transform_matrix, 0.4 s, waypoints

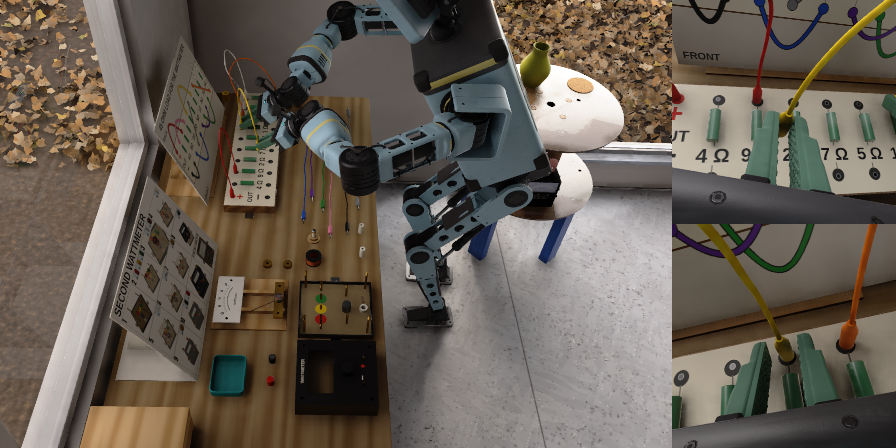R 698 -74 55, 79 2 -62, 1 -100 -1, 24. L 625 116 133, 76 -14 -63, -19 -98 -1, 10. Base. Camera 458 1596 1420, -3 -67 -74, -100 0 4
right matrix: 0.617 0.012 0.787 0.698 0.000 -1.000 0.016 -0.074 0.787 -0.010 -0.617 0.055; gripper: 0.024
left matrix: 0.619 -0.185 0.763 0.625 -0.121 -0.983 -0.140 0.116 0.776 -0.006 -0.630 0.133; gripper: 0.010
base: 0.000 0.000 0.000

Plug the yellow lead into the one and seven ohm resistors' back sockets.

right matrix: 0.625 0.012 0.781 0.688 0.003 -1.000 0.013 -0.076 0.781 -0.005 -0.625 0.063
left matrix: 0.619 -0.185 0.764 0.626 -0.121 -0.983 -0.140 0.115 0.776 -0.006 -0.630 0.136; gripper: 0.000
